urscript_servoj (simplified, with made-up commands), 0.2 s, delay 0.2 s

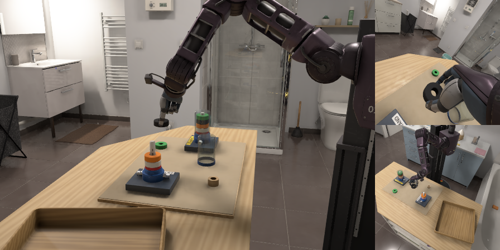R joints -9 129 -42 106 -92 61 -19, 235 -596 1001, 15 -21 -97, -81 -59 0, 26, tips 13 12 105, 13 63 105, 5 38 53, -9 35 47, -18 35 43. Torso joints 680. Base. Camera 1010 12 1282, -80 -53 -29, -55 83 0
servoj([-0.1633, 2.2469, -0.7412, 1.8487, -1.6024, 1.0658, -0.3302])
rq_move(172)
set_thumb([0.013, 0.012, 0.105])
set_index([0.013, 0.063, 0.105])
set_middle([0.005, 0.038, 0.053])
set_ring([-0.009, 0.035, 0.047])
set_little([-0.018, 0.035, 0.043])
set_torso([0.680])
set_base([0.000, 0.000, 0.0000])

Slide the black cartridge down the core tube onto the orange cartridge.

servoj([-0.3478, 2.2359, -0.4198, 1.8020, -1.5907, 1.1703, -0.3364])
rq_move(220)
set_thumb([0.014, 0.026, 0.103])
set_index([0.014, 0.050, 0.103])
set_middle([0.006, 0.038, 0.053])
set_base([0.000, 0.000, 0.0001])
